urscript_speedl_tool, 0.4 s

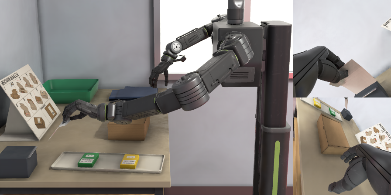R 60 463 2039, -4 100 -3, -76 -5 -65, 62, tips 12 2 105, 18 77 105, 4 77 105, -11 78 102, -23 77 91. L -290 439 1435, -83 56 2, 56 83 -1, 0, tips 13 -36 103, 18 -44 105, 4 -45 105, -10 -43 102, -22 -42 92. Base. Camera 1425, 0 25 97, 100 2 0

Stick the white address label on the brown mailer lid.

speedl(in_tool([-0.001, -0.008, 0.000, -0.01, 0.00, 0.00]), a=5) # right
rq_move(58) # right
set_thumb([0.000, 0.000, 0.000]) # right
set_index([0.000, 0.000, 0.000]) # right
set_middle([0.000, 0.000, 0.000]) # right
set_ring([0.000, 0.000, 0.000]) # right
set_little([0.000, 0.000, 0.000]) # right
speedl(in_tool([0.006, -0.001, -0.007, 0.00, 0.00, 0.00]), a=5) # left
rq_move(255) # left
set_thumb([0.000, 0.000, 0.000]) # left
set_index([0.000, 0.000, 0.000]) # left
set_middle([0.000, 0.000, 0.000]) # left
set_ring([0.000, 0.000, 0.000]) # left
set_little([0.000, 0.000, 0.000]) # left
set_base([-0.166, -0.153, -0.176])
